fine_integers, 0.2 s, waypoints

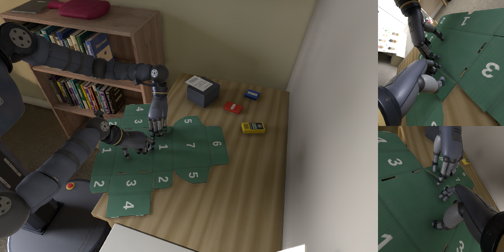R 465 168 797, 0 1 -100, 74 67 0, 66, tips 13 6 124, 24 87 125, 6 86 124, -10 40 64, -22 39 58. L 502 304 805, 15 3 -99, -1 100 3, 23, tips 19 -54 118, 21 -105 124, 4 -79 129, -12 -83 122, -24 -73 109. Base. Camera 802 -322 1505, -19 68 -71, 97 26 -1
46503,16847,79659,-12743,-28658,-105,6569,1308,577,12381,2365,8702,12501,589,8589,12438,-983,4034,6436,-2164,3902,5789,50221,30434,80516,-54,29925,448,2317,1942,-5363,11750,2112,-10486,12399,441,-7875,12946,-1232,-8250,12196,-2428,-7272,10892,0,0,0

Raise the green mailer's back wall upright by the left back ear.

46613,16782,78649,-12702,-28576,-39,6638,1508,577,12481,2378,8675,12505,655,8757,12523,-992,4069,6368,-2064,3904,5885,53079,28679,79107,-213,29847,120,1159,2123,-5713,11834,2105,-10492,12395,372,-6279,12530,-1334,-7165,11998,-2442,-7437,10955,10,0,-5
